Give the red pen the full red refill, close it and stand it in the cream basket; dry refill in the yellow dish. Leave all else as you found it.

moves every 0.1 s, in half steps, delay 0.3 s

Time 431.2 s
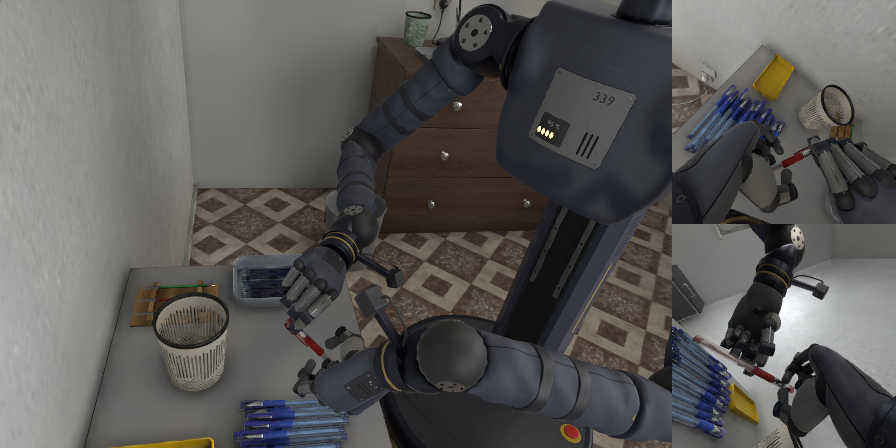C536 R496627361442558443504433426001t518534606i519556608m507545565r490541558l479541552e526615486 L508634359471548583564445554012t517472606i517434608m506457574r490459566l478460560e617615332

hold
Lt500495500i500505500
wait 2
Li500505500
Lt500499500i500505500
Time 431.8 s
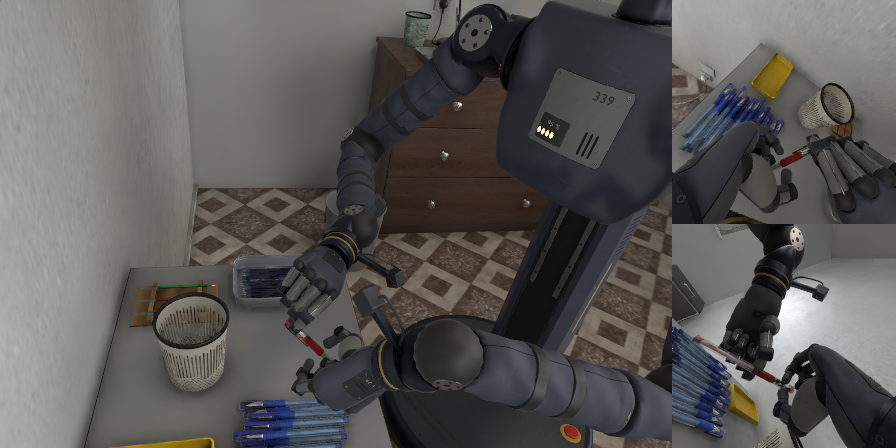C536 R496627361442558443504433426001t518534606i519556608m507545565r490541558l479541552e526615486 L507635360471548583564445554010t517471607i517435608m506457574r490459566l478460560e617615333

Lt500499500i500505500
Lt500497500i501505500
Lt500497500i501505500
Lt500500499i500502499
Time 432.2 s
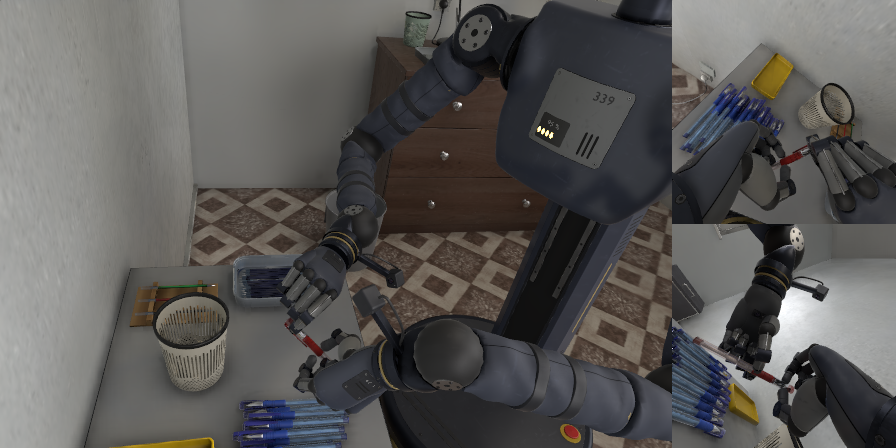C536 R496627361442558443504433426001t518534606i519556608m507545565r490541558l479541552e526615486 L507635360471548583564445554003t517467607i518441608m506457574r490459566l478460560e617615333

Lt501497497i501503497m500500498r500500498l500500498
Lm500500497r500500497l501500497
Lt501495498i501504498m500500497
Lm500500497r500500497l501499498
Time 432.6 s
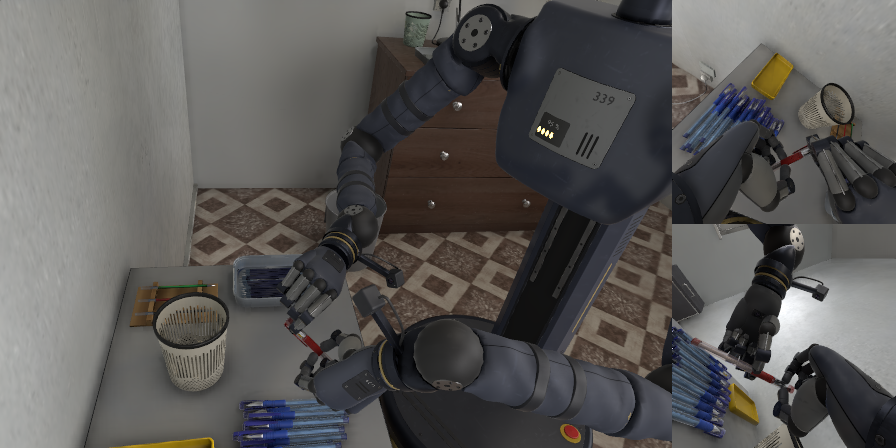C536 R496627361442558443504433426001t517534606i519556608m507545565r490541558l479541552e526615486 L507635360471548583564445554001t517466607i519444609m506457574r490459566l478460560e617615333

Lm500500497r500500497l500500498
Lm500500497l500500498
Rt502507496i501493497r499501500l500500501 Lt500493497i501508496m500500497r500500497l500500498
Rt502512493i502489494 Lt501487494i502512493m500500497r500499498l500499498
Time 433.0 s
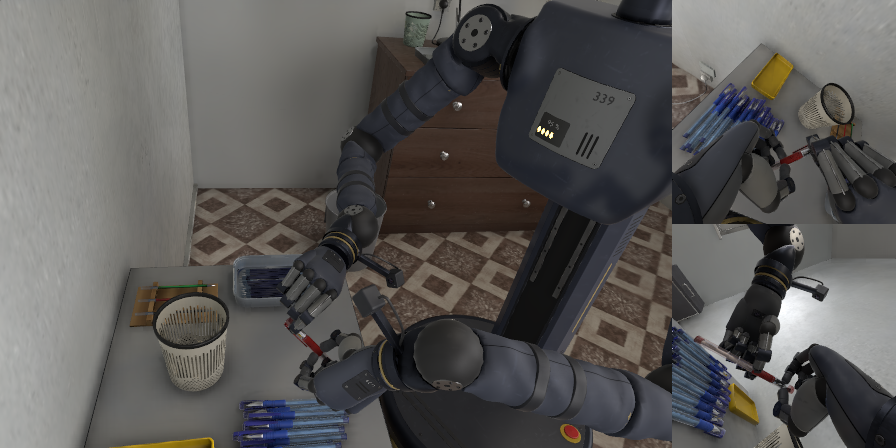C536 R496627361442558443504433426001t517534606i519556608m507545565r490541558l479541552e526615486 L507635360471548583564445554000t518465606i519444608m506457571r490460563l479460557e617615333

R498498500t503515491i503486492m500500499l501500500 Lt502485492i503514491r500499498l500499498
R496496501t502515492i502485492r500501499l500500499 Lt502484492i503514491m500499498r500499498l500499498
R493496503 Lm500499498r500499498l500499498
R491492506i503486491m500500499r500501498 Lm500499498
